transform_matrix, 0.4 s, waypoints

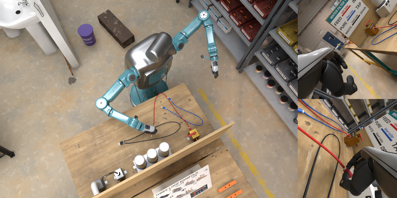R 524 -357 84, 29 -4 -96, 62 77 16, 2, tips 18 34 106, 19 57 109, 6 45 63. L 478 339 179, 36 -5 -93, -81 47 -34, 14, tips 18 -27 106, 17 -67 108, 6 -43 74. Base. Camera 894 -593 1897, -32 20 -93, 61 79 -3
right matrix: -0.727 0.624 0.287 0.524 0.642 0.766 -0.040 -0.357 -0.244 0.155 -0.957 0.084; gripper: 0.002; thumb: 0.018 0.034 0.106; index: 0.019 0.057 0.109; middle: 0.006 0.045 0.063
left matrix: -0.457 -0.812 0.363 0.478 -0.880 0.473 -0.051 0.339 -0.130 -0.342 -0.930 0.179; gripper: 0.014; thumb: 0.018 -0.027 0.106; index: 0.017 -0.067 0.108; middle: 0.006 -0.043 0.074
base: 0.000 0.000 0.000

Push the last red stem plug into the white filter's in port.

right matrix: -0.858 0.413 0.306 0.523 0.454 0.888 0.077 -0.348 -0.239 0.205 -0.949 0.052; gripper: 0.000; thumb: 0.018 0.041 0.103; index: 0.020 0.047 0.102
left thumb: 0.017 -0.026 0.106; middle: 0.006 -0.043 0.073
